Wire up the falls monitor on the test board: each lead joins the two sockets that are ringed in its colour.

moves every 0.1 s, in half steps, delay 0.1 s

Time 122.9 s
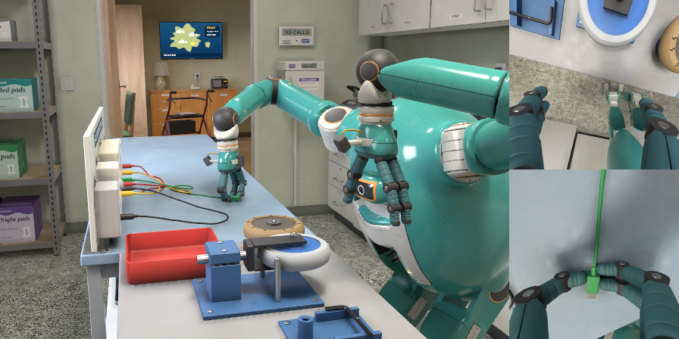C512 R483601625507600496543500590011t500484629i512511630m488513630e516525691 L552566481500600500458500591126t500575645i512426647m488426647e613523442

R500496500t500520486i500485491m500482490
R500470500t500520486
R498440499500506500500m500481489
R492420491500534500500t500521485i500486492
R486418479498564499500
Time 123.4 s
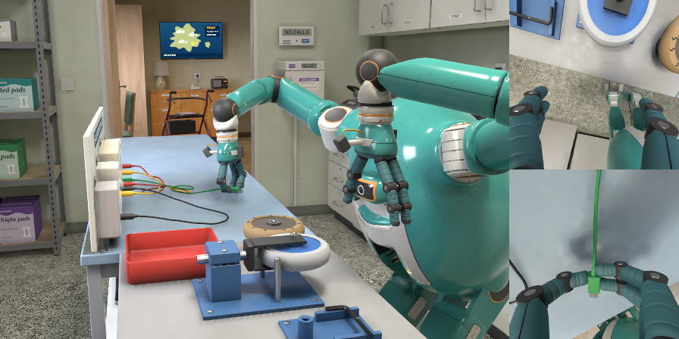C512 R483592625507600496548500588008t500486629i512509628m488513631e517524691 L551566481500600500458500591126t500575645i512426647m488426647e613523442

R470442457498576499500
R453470437500578497500
R443490427500580497500e421534448
R442498424500580500500
R445500423500580500500
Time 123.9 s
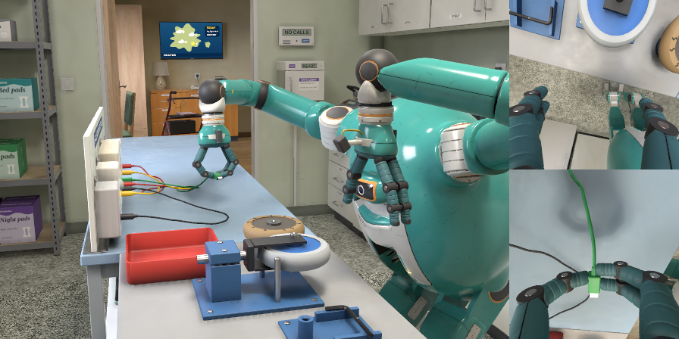C512 R472581609504600492594499534008t500486629i512509629m488513631e505529683 L551566481501600500458500591126t500575645i512426647m488426647e613523442

R445504423500580500500
R442504424500580500500
R442502424500580500500
R442500424500580500500
R443502422499580502500e461502415
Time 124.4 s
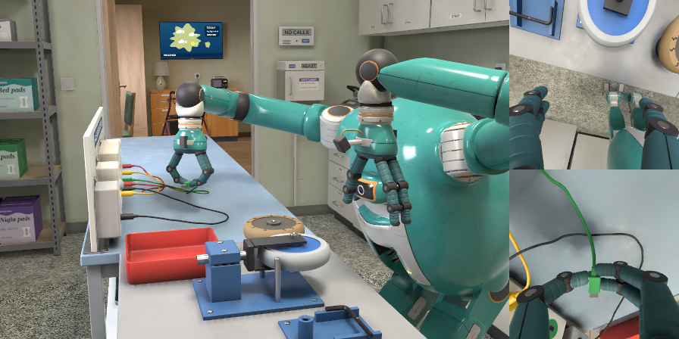C512 R456582588498600492592499460008t500486629i512509629m488513631e488536663 L551566481500600500458500591126t500575645i512426647m488426647e613523442

R443502422499580502500
R443502427500578500500
R442510434500570500500
R445516443499558502500
R451526463499532502500
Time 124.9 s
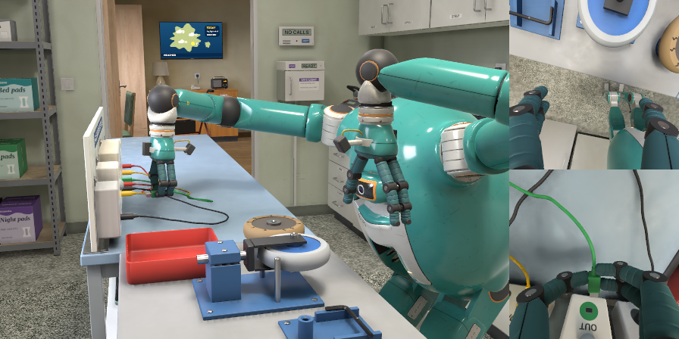C512 R441583568493600497544500410008t500486629i512509629m488513631e479538638 L551566481501600500458500591126t500575645i512426647m488426647e613522442

R458530479499510502500
R476520492
R493508500
hold
hold
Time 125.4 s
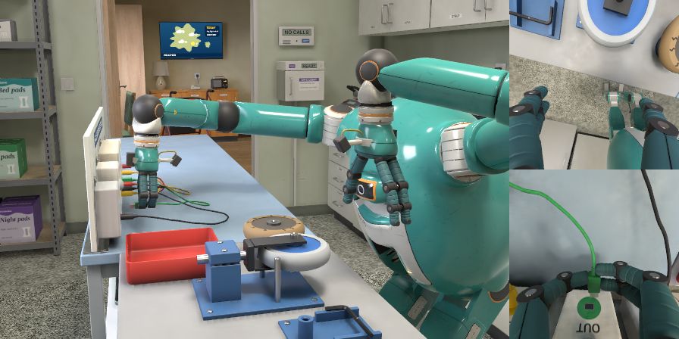C512 R434588564493600497535500406008t500486629i512509629m488513631e478540628 L551566481500600500458500591126t500575645i512426647m488426647e613522443

hold
R496500499500502503500
R490498500499506504500
R490498500498506506500
R492498501498506506500
R492500501498506506500
